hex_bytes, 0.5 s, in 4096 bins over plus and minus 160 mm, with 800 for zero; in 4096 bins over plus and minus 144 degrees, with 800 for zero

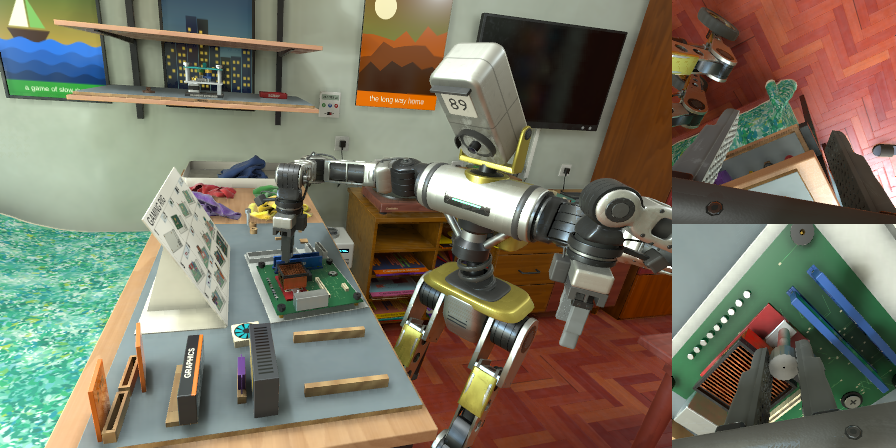R -92 450 912, 0 100 0, 18 0 98, 20. L 400 350 521, 0 100 0, -42 0 -91, 71. Base. Camera 558, 3 36 93, 100 -8 0

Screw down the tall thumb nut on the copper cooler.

8038048028037FFB96FF68008008008008008005BB800800800
